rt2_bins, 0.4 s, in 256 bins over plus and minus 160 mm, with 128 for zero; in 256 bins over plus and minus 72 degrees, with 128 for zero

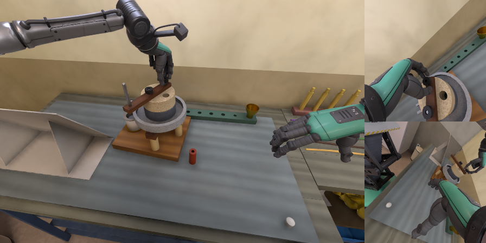R 383 -244 216, -1 0 -100, -1 100 0, 96, tips 15 -27 114, 21 120 115, 4 120 116, -13 121 113, -28 117 92. L 616 144 268, 0 0 -100, -99 14 0, 31, tips 15 -24 125, 24 -69 126, 6 -70 126, -10 -40 65, -21 -38 58. Base. Head 8 38. Camera 124 12 539, 72 11 -68, 14 -99 -1

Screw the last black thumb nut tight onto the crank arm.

0 128 128 128 128 128 128 0 128 128 128 128 128 128 128 128 128 128 128 128 128 128 128 128 128 128 128 128 209 173 128 128 128 128 128 128 128 128 128 128 128 128 128 127 129 128 128 128 128 128
